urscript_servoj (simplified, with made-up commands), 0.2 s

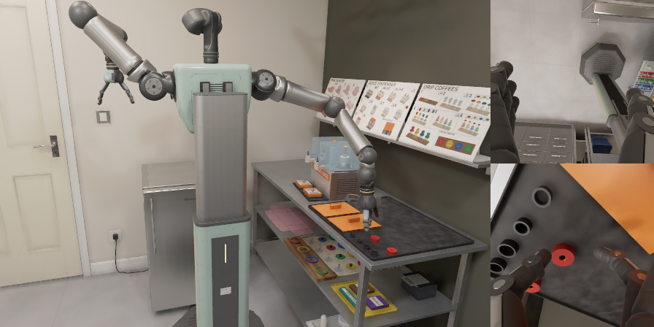R joints -31 75 -110 72 43 -6 142, -240 -633 61, -10 -9 -99, 70 -71 -1, 50, tips 0 -34 145, 23 102 130, 0 33 147, -23 102 129. L joints 0 137 9 120 -69 44 -137, 391 399 565, 0 0 -100, 0 -100 0, 126, tips 0 76 145, 23 -74 147, 0 -74 147, -23 -74 147. Torso joints 936. Base. Camera -1394 298 728, 92 -29 -27, -30 -96 1
right: servoj([-0.5379, 1.3039, -1.9122, 1.2513, 0.7560, -0.0995, 2.4790])
right: rq_move(154)
right: set_thumb([0.000, -0.034, 0.145])
right: set_index([0.023, 0.102, 0.130])
right: set_middle([0.000, 0.033, 0.147])
right: set_ring([-0.023, 0.102, 0.129])
left: servoj([0.0059, 2.3845, 0.1646, 2.1006, -1.1968, 0.7595, -2.3929])
left: rq_move(0)
left: set_thumb([0.000, 0.076, 0.145])
left: set_index([0.023, -0.074, 0.147])
left: set_middle([0.000, -0.074, 0.147])
left: set_ring([-0.023, -0.074, 0.147])
set_torso([0.936])
set_base([0.000, 0.000, 0.0000])

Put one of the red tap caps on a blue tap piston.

right: servoj([-0.6056, 1.2062, -1.9029, 1.0899, 0.7937, -0.0840, 2.5450])
right: set_index([0.023, 0.103, 0.128])
right: set_ring([-0.023, 0.103, 0.129])
left: servoj([0.0044, 2.3849, 0.1651, 2.1003, -1.1963, 0.7586, -2.3924])
